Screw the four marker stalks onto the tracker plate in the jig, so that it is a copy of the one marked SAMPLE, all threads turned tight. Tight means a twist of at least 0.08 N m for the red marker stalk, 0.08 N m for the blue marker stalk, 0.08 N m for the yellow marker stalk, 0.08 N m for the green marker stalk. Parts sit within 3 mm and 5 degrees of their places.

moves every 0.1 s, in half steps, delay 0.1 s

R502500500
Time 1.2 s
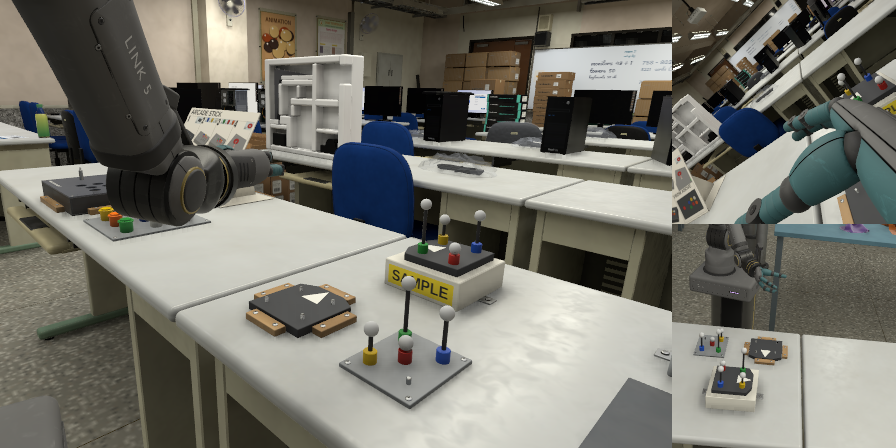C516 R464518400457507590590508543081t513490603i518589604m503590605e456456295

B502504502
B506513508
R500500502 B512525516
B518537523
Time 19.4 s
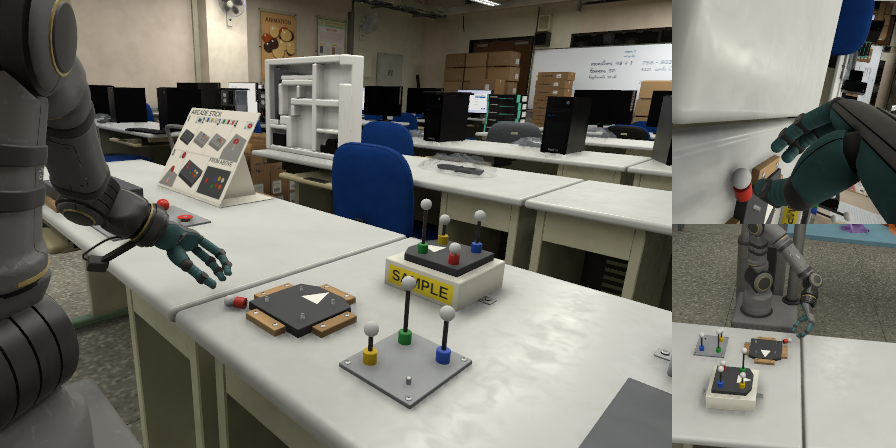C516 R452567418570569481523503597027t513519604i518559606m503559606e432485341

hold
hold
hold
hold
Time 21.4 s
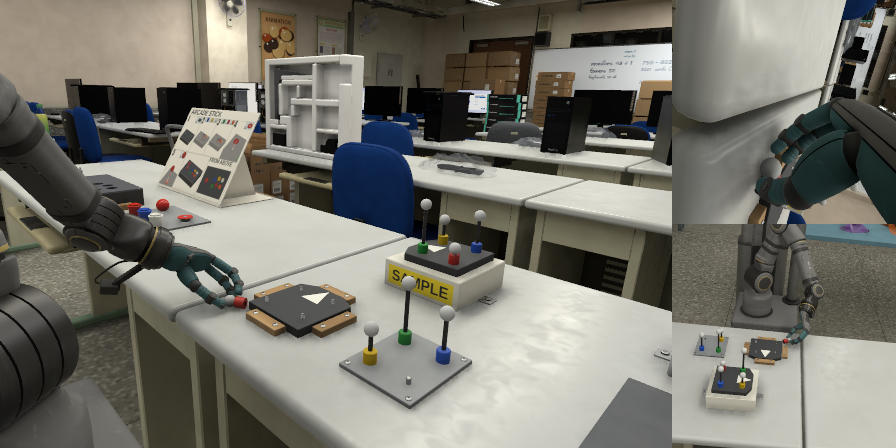C516 R457574416572564473535500594023t513521604i518557605m503558605e411488346

Ri500501500
R504504500500500500500
Rt500502500i500498500m500497500
Rt500504500i501496500m500494500
R504502498t500505500
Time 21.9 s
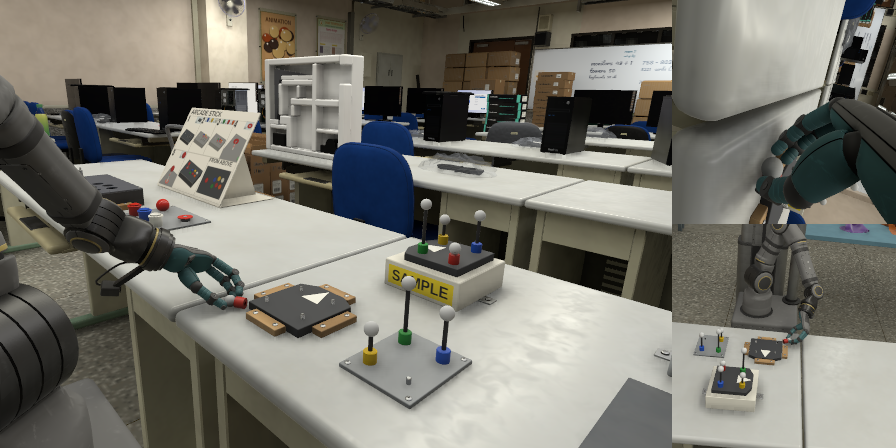C516 R457574416572564473535500594022t513521604i517556605m503557606e410488346

Ri501496500m500494500
Rt500504500i500495500m500494500
Rt500499500m500496500
Ri500494500m500500499
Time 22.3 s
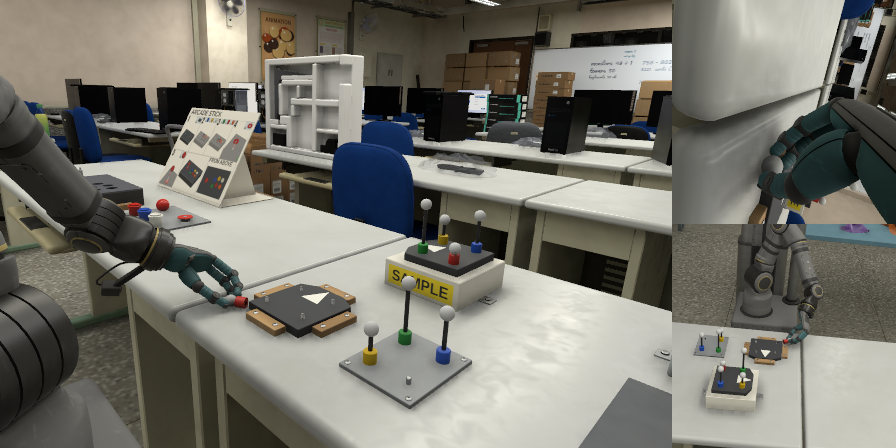C516 R457574416572564473535499594014t513525605i517554606m503551606e410488346

Rt500503499i501498499m500497498
R502502498t500507499i501497499
R502496498i501498499
R502488498
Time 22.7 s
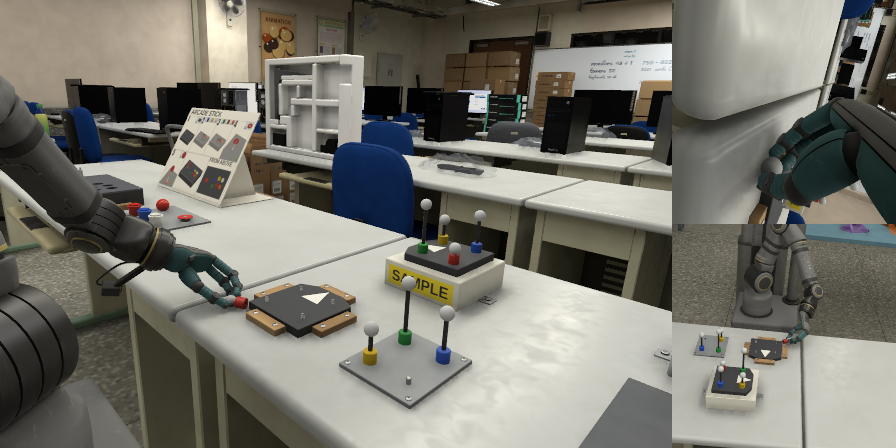C516 R457574416572564473535499594013t513525604i517553606m503549605e410488346

R502472500t500504499i500497499m500497499
R502460500
R502468500
hold
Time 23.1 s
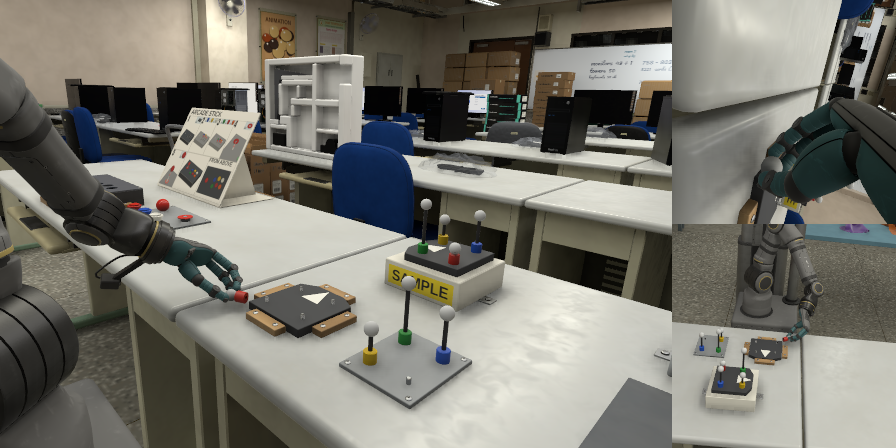C516 R457570416572564473535500594012t513526605i518552605m503549605e416486344

hold
hold
R502498500
hold
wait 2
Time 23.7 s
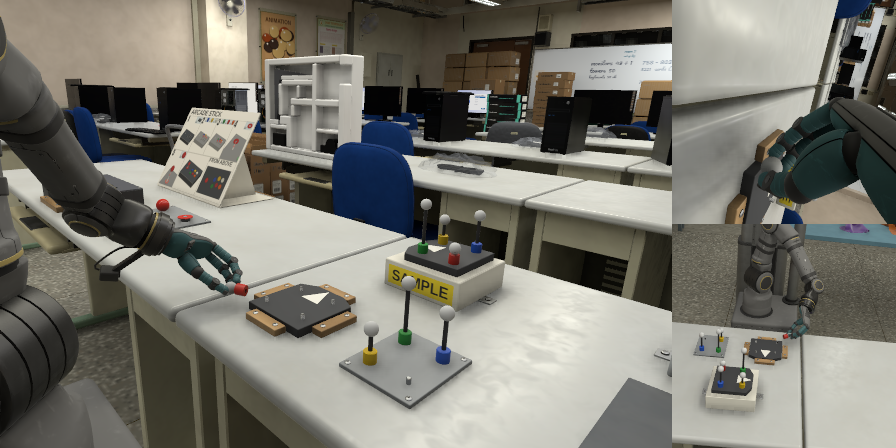C516 R457568416572564473535500594012t513525605i518552605m503549605e421486343

R506492494502500510500e594498492
R511486488505500520500
R519480485507500528500
R521476483509502530500
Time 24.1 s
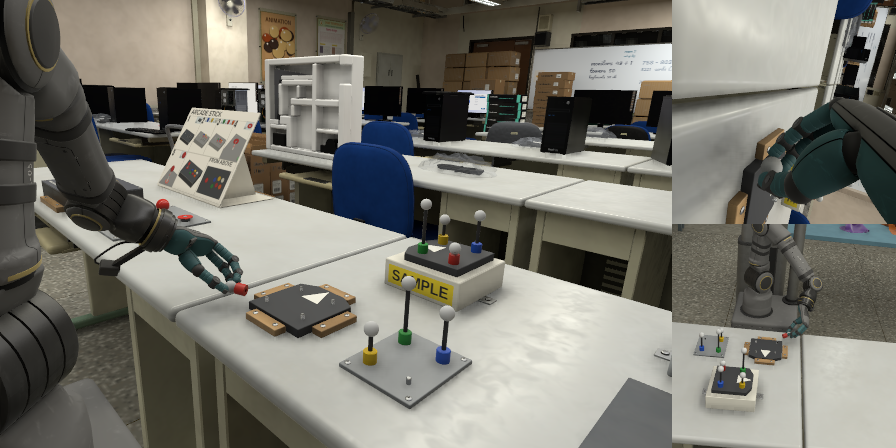C516 R458567415567569474535501594012t513525605i518552605m503549605e433485342

R527476477512502536500
R540480460516500549500
R554484448521500563500
R561486437525500573500
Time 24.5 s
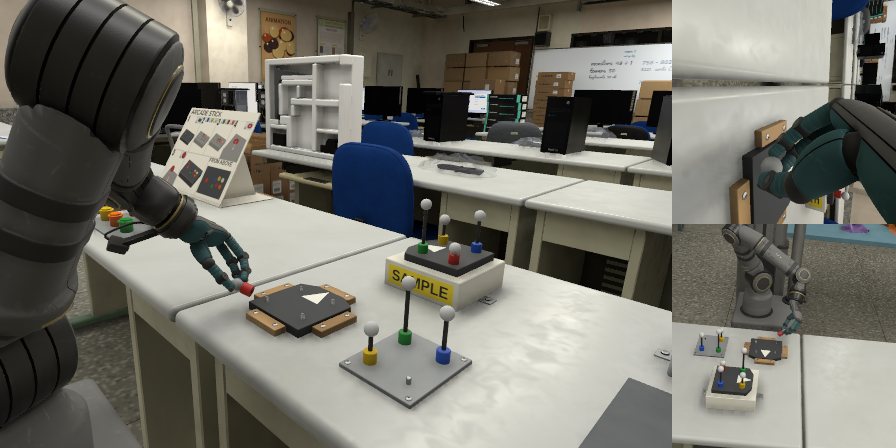C516 R462564410549585479535503594012t513525605i518552605m503549605e460493331

R563490435525500575500
R563492435525500575500
R563496435523498577500
R563498435523498577500
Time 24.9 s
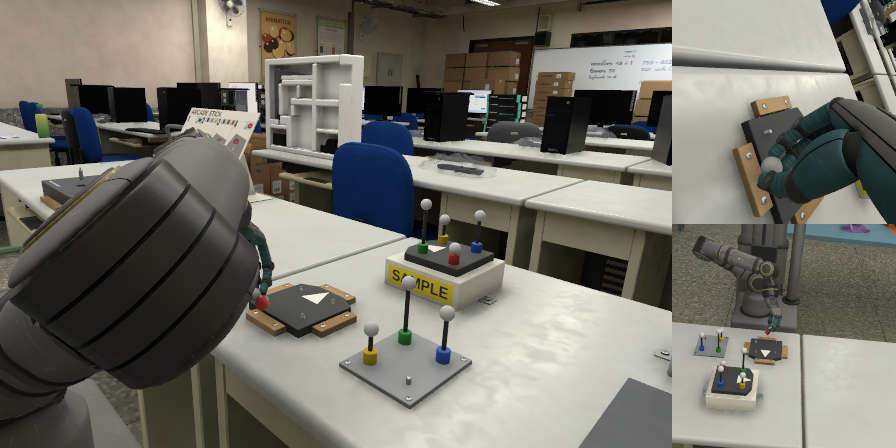C516 R471563400509599493533504594012t513525605i518552605m503549605e476517303

R561502435523498577500
R561506437521498577500
R556516444519498573500e489618470
R546528456517498565500e491602486
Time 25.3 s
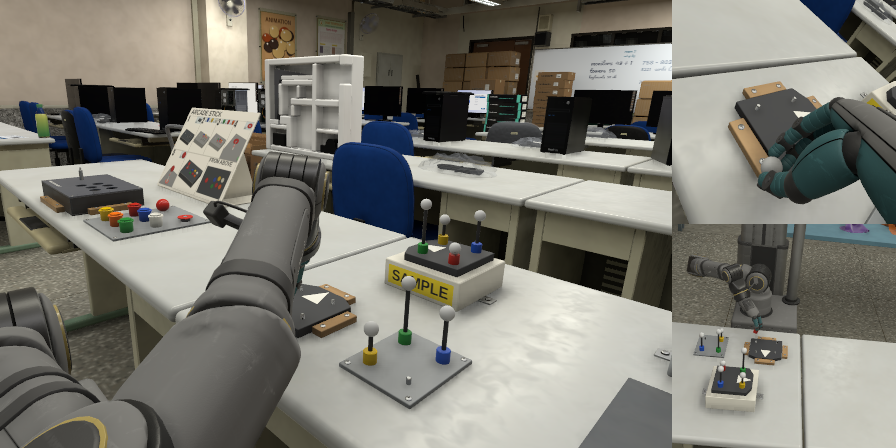C516 R480564389465593506530505595012t513525605i518552605m503549605e475542289

R533532473512498550500
R519524485505500530500
hold
hold
